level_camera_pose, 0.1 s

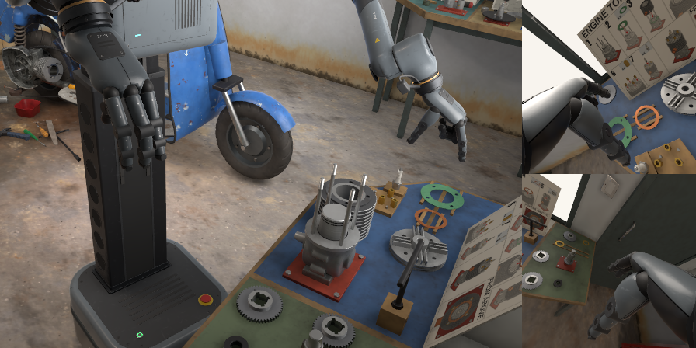R -144 354 611, 0 100 0, 65 0 -76, 96, tips 17 -13 122, 29 106 123, 6 107 125, -18 107 121. L 456 577 1044, 1 100 4, -91 -1 42, 71, tips 17 13 122, 29 -105 124, 6 -44 75, -13 -40 67. Base. Camera 755, 5 55 83, 100 -9 0
R464589403500600500565500424096t500500500i500500500m500500500r500500500 L614644511501600504409499542071t500500500i500500500m500500500r500500500 B500500500

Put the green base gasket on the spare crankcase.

L621646523500600502406499533071r500500501
